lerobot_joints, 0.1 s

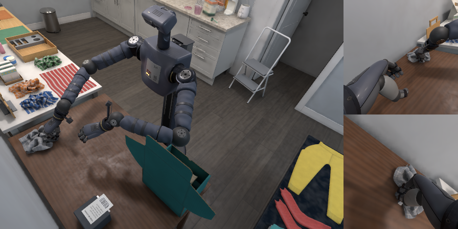R joints 65 25 -81 61 44 -50 50, 709 -168 15, 0 2 -100, 100 -1 0, 0, tips 14 45 124, 23 50 126, 4 51 125, -13 47 122, -28 50 110. L joints 66 42 -72 104 55 -47 49, 584 55 172, 4 -38 -93, -92 35 -18, 41, tips 15 -19 124, 21 -75 125, 4 -75 125, -12 -76 121, -28 -78 109. Torso joints 705. Base. Camera 810 781 1057, -54 -45 -71, -72 69 11
{"right_j1.pos": 65.5, "right_j2.pos": 25.3, "right_j3.pos": -81.0, "right_j4.pos": 61.3, "right_j5.pos": 44.0, "right_j6.pos": -49.9, "right_j7.pos": 49.8, "right_grip.pos": 0, "right_thumb_x.pos": 14.4, "right_thumb_y.pos": 44.8, "right_thumb_z.pos": 124.1, "right_index_x.pos": 22.8, "right_index_y.pos": 49.7, "right_index_z.pos": 125.5, "right_middle_x.pos": 3.8, "right_middle_y.pos": 51.1, "right_middle_z.pos": 125.0, "right_ring_x.pos": -12.7, "right_ring_y.pos": 46.9, "right_ring_z.pos": 121.6, "right_little_x.pos": -27.9, "right_little_y.pos": 49.5, "right_little_z.pos": 109.5, "left_j1.pos": 66.2, "left_j2.pos": 41.8, "left_j3.pos": -72.4, "left_j4.pos": 103.7, "left_j5.pos": 55.1, "left_j6.pos": -47.1, "left_j7.pos": 49.1, "left_grip.pos": 43, "left_thumb_x.pos": 15.3, "left_thumb_y.pos": -19.0, "left_thumb_z.pos": 123.9, "left_index_x.pos": 21.4, "left_index_y.pos": -74.8, "left_index_z.pos": 125.0, "left_middle_x.pos": 4.4, "left_middle_y.pos": -75.4, "left_middle_z.pos": 125.3, "left_ring_x.pos": -12.3, "left_ring_y.pos": -75.6, "left_ring_z.pos": 121.4, "left_little_x.pos": -27.7, "left_little_y.pos": -77.7, "left_little_z.pos": 109.2, "t1.pos": 704.8, "forward.pos": 0.0, "left.pos": 0.0, "turn_left.pos": 0.0}

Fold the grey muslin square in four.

{"right_j1.pos": 65.2, "right_j2.pos": 25.1, "right_j3.pos": -81.1, "right_j4.pos": 60.9, "right_j5.pos": 44.0, "right_j6.pos": -49.6, "right_j7.pos": 49.7, "right_grip.pos": 1, "right_thumb_x.pos": 18.4, "right_thumb_y.pos": 72.3, "right_thumb_z.pos": 109.6, "right_index_x.pos": 19.2, "right_index_y.pos": 33.5, "right_index_z.pos": 117.7, "right_middle_x.pos": 5.0, "right_middle_y.pos": 43.0, "right_middle_z.pos": 121.2, "right_ring_x.pos": -12.7, "right_ring_y.pos": 46.8, "right_ring_z.pos": 121.6, "right_little_x.pos": -27.8, "right_little_y.pos": 49.5, "right_little_z.pos": 109.5, "left_j1.pos": 66.2, "left_j2.pos": 41.7, "left_j3.pos": -72.5, "left_j4.pos": 103.5, "left_j5.pos": 55.2, "left_j6.pos": -47.1, "left_j7.pos": 48.9, "left_grip.pos": 43, "left_thumb_x.pos": 15.3, "left_thumb_y.pos": -18.9, "left_thumb_z.pos": 123.9, "left_index_x.pos": 21.4, "left_index_y.pos": -74.8, "left_index_z.pos": 124.9, "left_middle_x.pos": 4.5, "left_middle_y.pos": -75.4, "left_middle_z.pos": 125.2, "left_ring_x.pos": -12.3, "left_ring_y.pos": -75.6, "left_ring_z.pos": 121.4, "left_little_x.pos": -27.6, "left_little_y.pos": -77.3, "left_little_z.pos": 109.2, "t1.pos": 704.7, "forward.pos": 0.0, "left.pos": 0.0, "turn_left.pos": 0.0}
